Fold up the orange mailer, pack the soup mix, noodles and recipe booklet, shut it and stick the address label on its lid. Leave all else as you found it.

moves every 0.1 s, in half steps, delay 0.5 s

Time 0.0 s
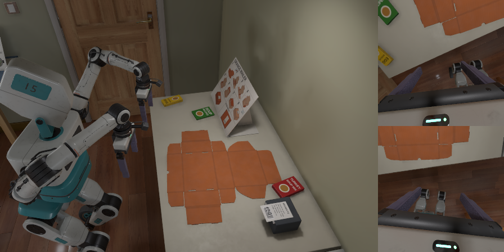C543 R432733441500600500490500401128e381680388 L437748539500600500490500401128e375686580

hold
R500496500 L500496500
R500488500e500488500 L500488500e500488500
R500476500e500474500 L500476500e500474500
R500464500e500464500 L500464500e500464500
R500456500e500460502 L500456500e500460498
R500452500e500460502 L500452500e500458498
R500454500e500460502 L500454500e500458498
R500458500e500460500 L500458500e500460500
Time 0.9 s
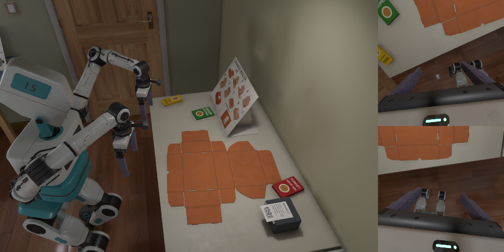C543 R432731441500600500490500401128e381679388 L437746539500600500490500401128e375685580

R500460500e500460500 L500460500e500460500
R500464500e500460498 L500464500e500460500
R500464500e500460498 L500464500e500460500
R500462500e500460500 L500462500e500460500
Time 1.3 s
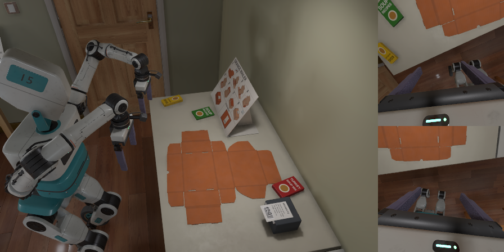C543 R432721441500600500490500401128e380670388 L437736539500600500490500401128e375676580

R500460500e500460500 L500460500e500462500
R500460500e500460500 L500460500e500462500
R500460500e500460500 L500460500e500460500
R500460500e500460500 L500462500e500460500
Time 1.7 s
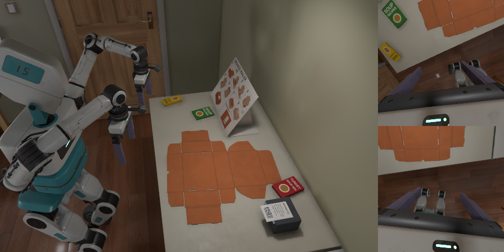C543 R432712441500600500490500401128e380661389 L437727539500600500490500401128e375667580

R500462500e500460500 L500462500e500460500
R500460500e500460500 L500460500e500460500
R500464500e500462498 L500464500e500462502
R500476500e502464496 L500474500e500466504
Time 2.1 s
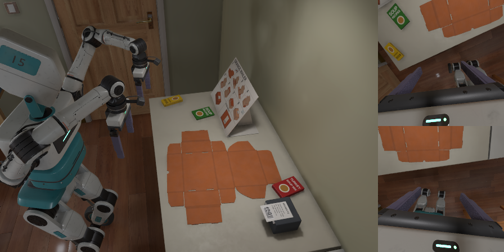C543 R432703441500600500490500401128e380652389 L437718539500600500490500401128e375658580

R500488500e502478496 L500488500e500480504
hold
R502500500
hold
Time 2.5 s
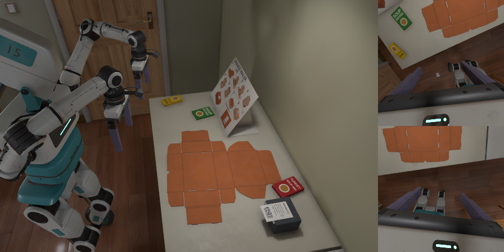C543 R432694441500600500490500401128e380643389 L437709539500600500490500401128e375649580

hold
hold
B504500502
B515500506
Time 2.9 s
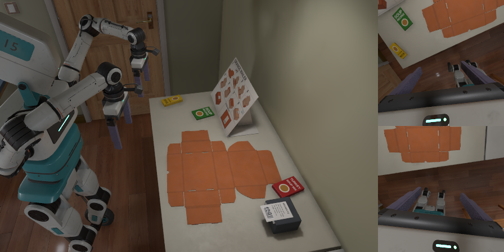C543 R432692441500600500490500401128e381638388 L437707539500600500490500401128e375645580

B529500511
B541501517
B551501521
L500502502 B557501523
B559501524
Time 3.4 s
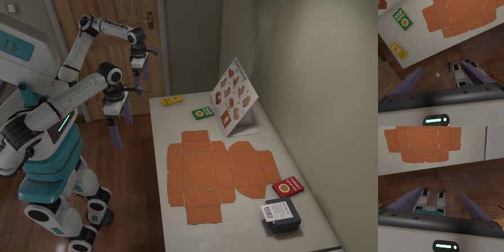C543 R433692441500600500490500400128e382638388 L437707539500600500490500401128e375645580

B557501523
B552501521
B543501518
L498498500 B531501513
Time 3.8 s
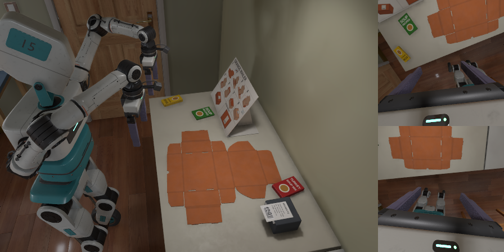C543 R451692445500600500495500400128e402638389 L451707543500600500495500400128e387645581

B517500508
hold
hold
hold
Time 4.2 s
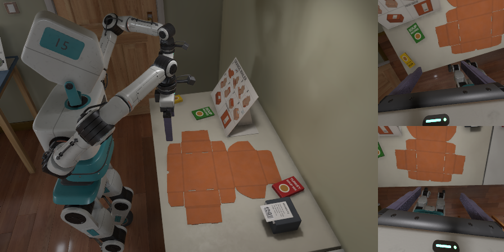C543 R479692452500600500502500400128e433638393 L471707550500600500502500400128e404645584

R500500500
hold
hold
hold
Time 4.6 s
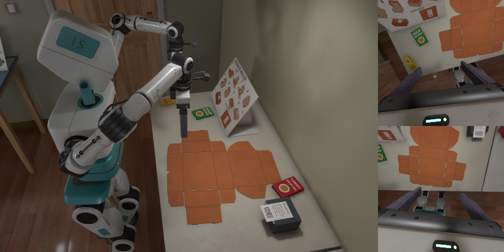C543 R488692455500600500505500400128e445638396 L478707553500600500505500400128e410645585

hold
R498504506502502502500
R495508518508504506500
R491512532516506509500
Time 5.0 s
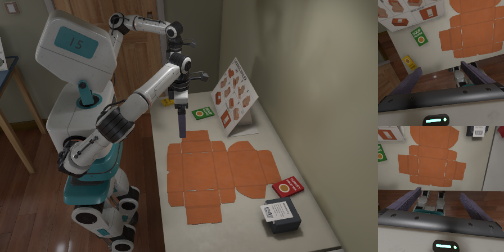C543 R487692455500600500505500400128e444638395 L477707553500600500505500400128e409645585

R487516544524512513500
R482516559531516519500
R478512571537520525500
R475504581541526531500
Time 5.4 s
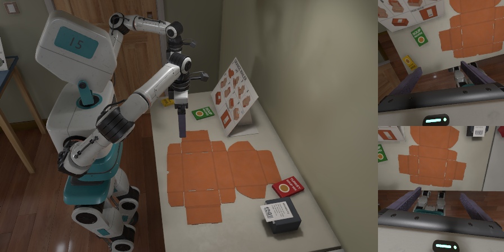C543 R487692456499600501504501400128e444639395 L477707553500600500505500400128e410645585

R475492587545534541500
R477476591548540551500
R485458591550544558500
R499440584552550570500
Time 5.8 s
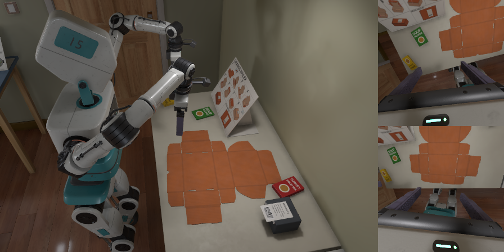C543 R484696465490598518495518402128e448643393 L477707553500600500505500400128e410645585

R520424569553554582500
R550412550551556594500
R581408527549556606500
R614418498548556619500
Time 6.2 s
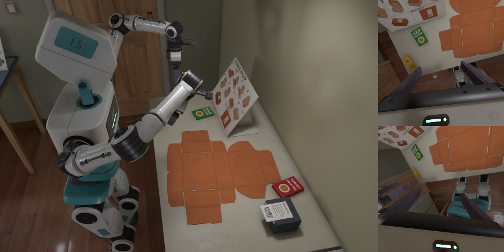C543 R479694485472580554462542418128e454652388 L477707553500600500505500400128e410645585

R645442467546556629500e505596456
R672478434546552637500
R687522406549548643500
R688576382551546648500
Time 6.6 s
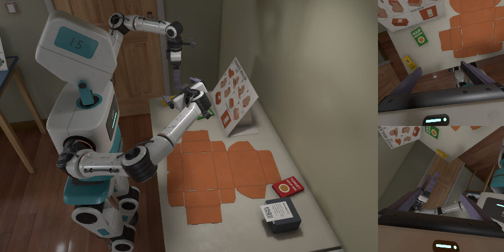C543 R483678500467531589413526459128e460667381 L477707553500600500505500400128e410645585

R672632364553544650500
R641682355557542652500
R599724353557542652500
R550754358557542650500
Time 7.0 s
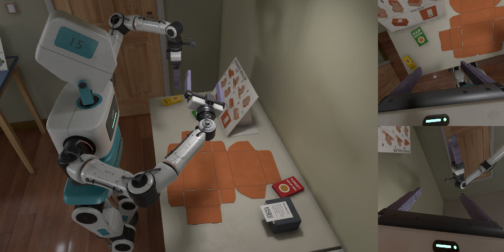C543 R514665494505481598418443493128e461686372 L477707553500600500505500400128e410645585

R498760374555544642500
R461742399544542631500
R450704430530538613500
R461660459511532594500
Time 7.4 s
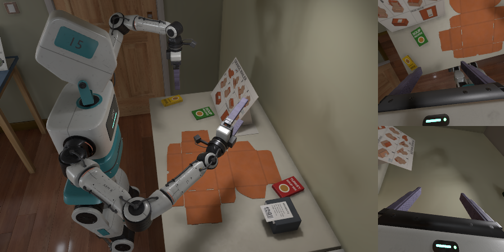C543 R551692465561485578513405471128e454705362 L477707553500600500505500400128e410645585

R477618481496526574500
R492580492486520560500
R496554494480516551500
R492536494477516545500
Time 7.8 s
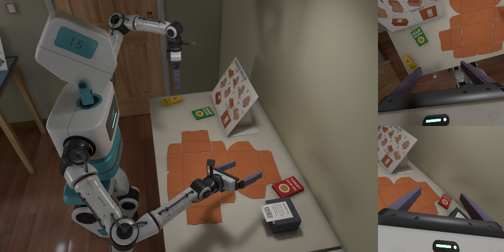C543 R553748438573536558567479429128e443719354 L477707553500600500505500400128e410645585

R486522490475516541500
R482508489475516539500
R480496489477516535500
R478488491479514529500
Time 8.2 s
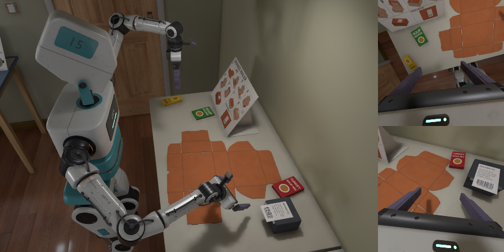C543 R547776432551573545550518415128e449720362 L477707553500600500505500400128e410645585

R476484489481514525500
R478480489483514523500
R482478493485512518500e517470537
R482478495486508514500
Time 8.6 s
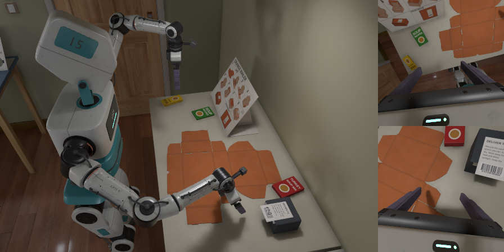C543 R544781430528592526533516407128e460715375 L477707553500600500505500400128e410645585

R486480494488508512500
R490486494492506508500
R492490498496504506500
R496494498
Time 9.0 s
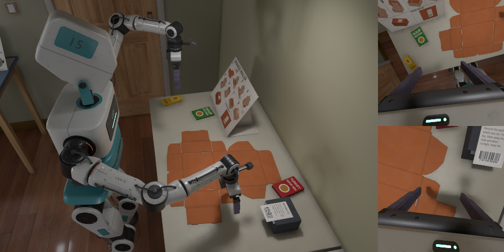C543 R539777428510599510520508402128e466709385 L477707553500600500505500400128e410645585

R498498500498500500500
hold
R500500500500500500500
hold
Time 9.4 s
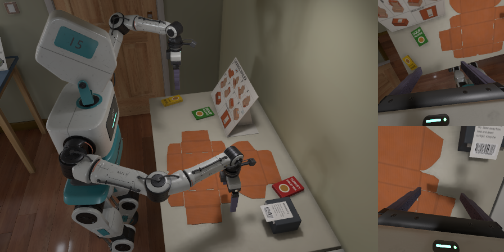C543 R536773427501600501514501401128e468705391 L477707553500600500505500400128e410645585

hold
L500500504500498498500
L502498514498496496500
L505496526494492496500
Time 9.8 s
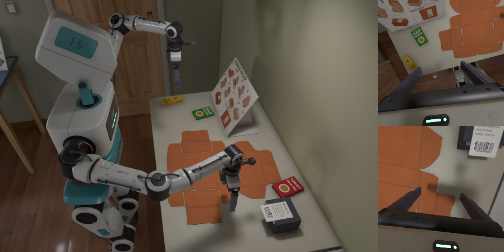C543 R535772427500600500513500401128e469704392 L477707553500600500505500400128e410645585

L507494536492488494500e476510515
L507494544492484490500e467510519
L506496554490480488500e461518527
L506500562486478486500e457528531
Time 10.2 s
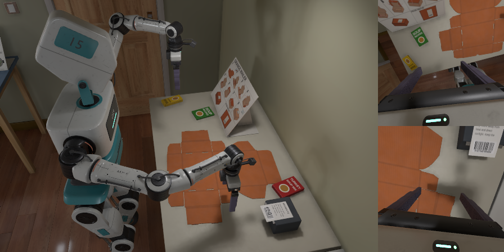C543 R535772427500600500513500401128e469704392 L477707553501600500505500400128e409645585

L506504568483476485500e455536533
L506508572482474485500e453546536
L506518574480474485500e457554535
L506530572478476485500e459562533
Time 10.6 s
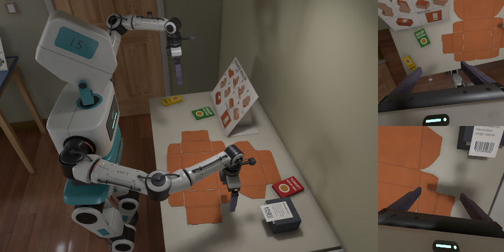C543 R535772427500600500513500401128e469704392 L479706561506600495514494401128e404648589

L510540566474476485500e465570533
L516550556472476487500e473580531
L521562541472480487500e485586526
L531572523472484489500e493592520
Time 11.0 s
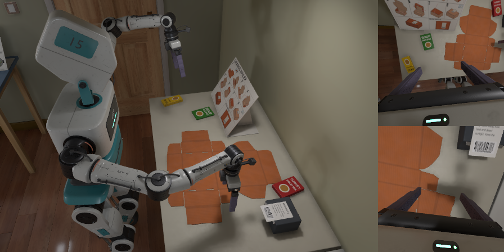C543 R535772427500600500513500401128e469704392 L480706575519597484530479407128e394656597

L542578505472488489500e509594516
L553582480472492491500
L565580456474498493500e542592503
L572578434478502495500e556582494
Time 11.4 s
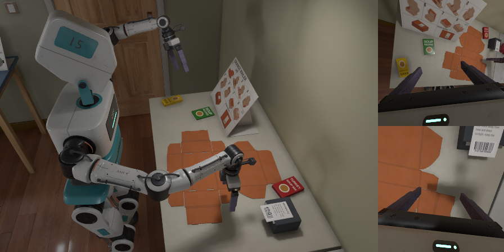C543 R535772427500600500513500401128e469704392 L482715590534589469543456421128e386672604

L581564409482506493500e566572486
L583556391484512493500e577560480
L580546377490516494500e587548471
L574536370496520496500e593532465
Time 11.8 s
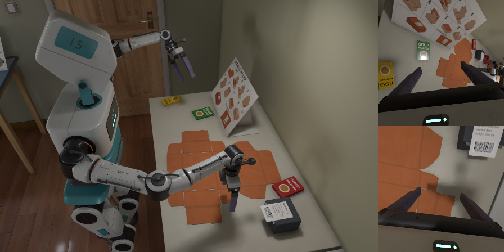C543 R535772427500600500513500401128e469704391 L492732591545576454545436438128e389693608

L564532368504522498500e595516459
L548532374512526502500e595504453
L532534389520530505500e590488449
L519536411530530507500e588480445
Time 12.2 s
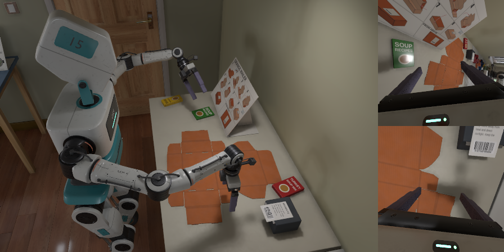C543 R535772427500600500513500401128e469704391 L509747572545566440538425446128e404710605

L510532436536530509500e582472441
R500500500 L503528462542528511500e572464442
L500518486546524511500e560460444
L498508504546520511500e552456446
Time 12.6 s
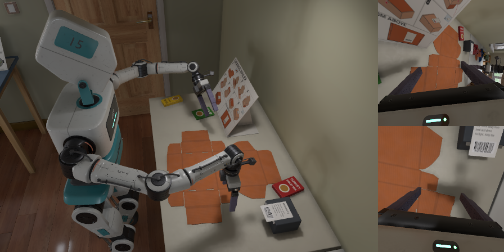C543 R535772427500600500513500401128e469704392 L523755542534567434527426439128e426715595

L501498516544516509500
L503490524540512507500
L503484526536508507500
L505480526530506505500
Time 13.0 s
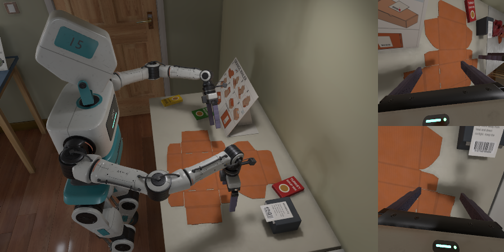C543 R535772427500600500513500401128e469704392 L526762527514585449515447416128e444709582

L505480520524504503500
L503484516518502501500
L500490510510500500500
L500496504504500500500
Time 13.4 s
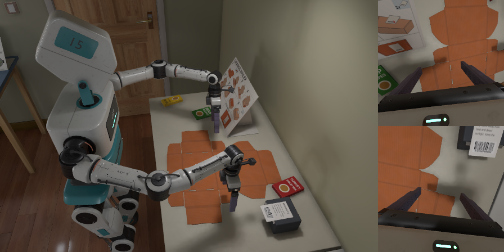C543 R535773427500600500513500401128e469704392 L526762530503598479505479402128e454700571

L500500500
hold
hold
R500516500500500500460 L500540498500500500460e500514500
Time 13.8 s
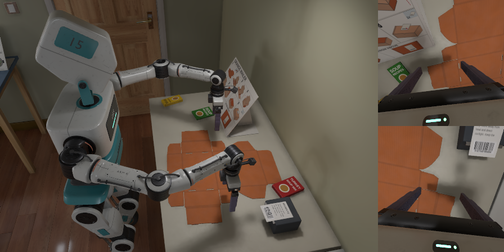C543 R535772427500600500513500401128e469704392 L527758535500600498503498400128e458695564

R498532498500500500460 L500580496500502500460e496528502
R500538498500500502460 L500584496500502500460
R500534498500500500460 L500564498
R500532500500500500460 L500556500500500498460
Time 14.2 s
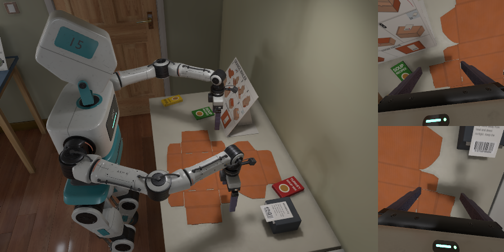C543 R535772427500600500513500401128e469704392 L527757535500600500503500400128e458695564

R500530500500500500460 L500556502500500498460
R500532502500500500460 L500556502500500500460
R500532500500500500460 L500554500500500500460
R500532500500500500462 L502548498500500500460
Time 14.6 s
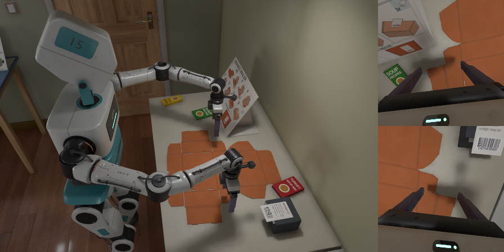C543 R535778426499600500513500401100e468707392 L527770535500600500502500400124e458700564

R500532500 L500538500500500500475
R500524500 L500524500
R500512500 L500512502
R500508500 L500508500
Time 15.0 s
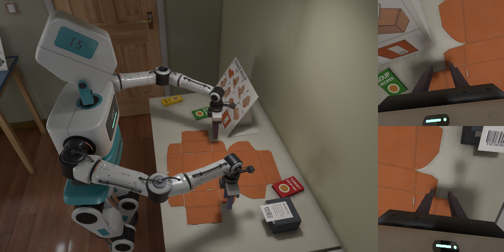C543 R535785426500600500513500401038e468711394 L527783535500600500502500400045e458706563

R500508498 L500508500
hold
hold
R500504508 L502506490
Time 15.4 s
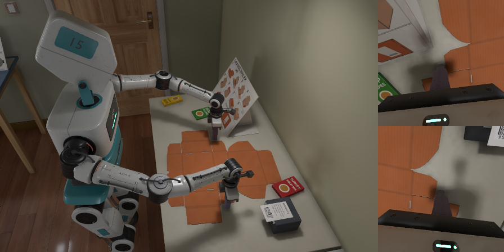C543 R535792426499600500513500401000e468714395 L527792535500600500502500400000e458710561

R499498518500500498500 L501500484500500498500
R501488520502500488500e495492466 L503488482500500488500
R500476506503500478500 L502476492499500478500e476482555
R496464510505500472500 L500464488497500470500e472478563
